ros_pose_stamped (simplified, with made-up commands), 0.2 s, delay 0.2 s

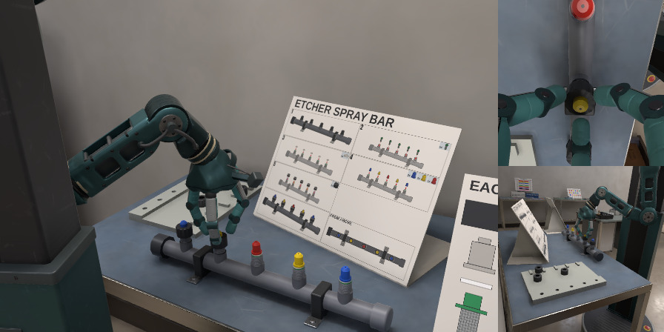R 192 -217 105, 0 0 -100, -58 81 0, 31, tips 0 -25 152, 20 11 152, -21 12 152. Base. Camera -610 -416 556, 92 15 -37, 14 -99 -6
pose: {position: {x: 0.1919, y: -0.2168, z: 0.1053}, orientation: {x: -0.306, y: 0.952, z: 0.001, w: 0.001}}
gripper: {position: 0.0314}
thumb: {thumb_x: 0.0000, thumb_y: -0.0251, thumb_z: 0.1521}
index: {index_x: 0.0198, index_y: 0.0115, index_z: 0.1523}
middle: {middle_x: -0.0208, middle_y: 0.0120, middle_z: 0.1519}
base: {forward: 0.0000, left: 0.0000, turn_left: 0.000}

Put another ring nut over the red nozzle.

pose: {position: {x: 0.2488, y: -0.1970, z: 0.1408}, orientation: {x: -0.421, y: 0.907, z: -0.001, w: 0.008}}
gripper: {position: 0.0374}
thumb: {thumb_x: 0.0000, thumb_y: -0.0264, thumb_z: 0.1516}
index: {index_x: 0.0227, index_y: 0.0129, index_z: 0.1517}
middle: {middle_x: -0.0232, middle_y: 0.0132, middle_z: 0.1520}
base: {forward: 0.0001, left: 0.0001, turn_left: 0.000}
